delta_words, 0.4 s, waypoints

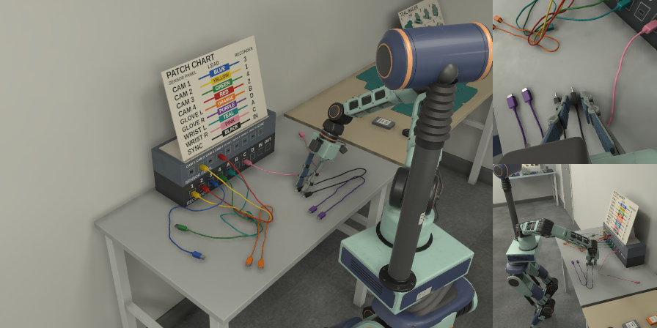R 208 1124 1516, -42 87 -26, -53 0 85, 27. Base. Camera 1149, 0 57 82, 100 0 0

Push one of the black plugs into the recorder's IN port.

R right 0 tipnear 1 close 26 B500500500
